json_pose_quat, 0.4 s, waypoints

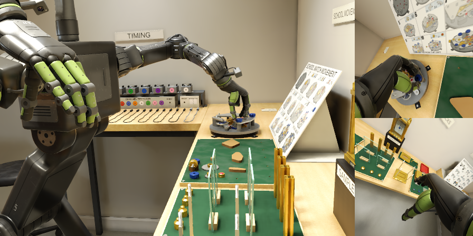R 349 -458 254, 0 0 -100, 100 0 0, 96, tips 15 -12 123, 21 106 124, 4 106 125, -13 107 122, -28 104 102. L 453 383 77, 0 0 -100, -57 -82 0, 25, tips 15 -27 125, 24 -67 125, 6 -67 125, -10 -40 64, -21 -39 57. Base. Camera 683 -835 344, -36 91 -21, 93 35 -5
{"right": {"position": [0.349, -0.458, 0.254], "rotation": [0.001, -0.707, -0.707, 0.000], "gripper": 0.096, "thumb": [0.015, -0.012, 0.123], "index": [0.021, 0.106, 0.124], "middle": [0.004, 0.106, 0.125], "ring": [-0.013, 0.107, 0.122], "little": [-0.028, 0.104, 0.102]}, "left": {"position": [0.453, 0.383, 0.077], "rotation": [0.001, 0.954, -0.299, 0.002], "gripper": 0.025, "thumb": [0.015, -0.027, 0.125], "index": [0.024, -0.067, 0.125], "middle": [0.006, -0.067, 0.125], "ring": [-0.010, -0.040, 0.064], "little": [-0.021, -0.039, 0.057]}, "base": [0.000, 0.000, 0.000]}

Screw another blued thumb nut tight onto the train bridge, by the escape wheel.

{"right": {"position": [0.350, -0.458, 0.254], "rotation": [0.002, -0.707, -0.707, 0.000]}, "left": {"position": [0.454, 0.382, 0.066], "rotation": [0.000, 0.989, -0.150, 0.003], "gripper": 0.026, "index": [0.024, -0.068, 0.125], "ring": [-0.010, -0.040, 0.066], "little": [-0.021, -0.039, 0.059]}}
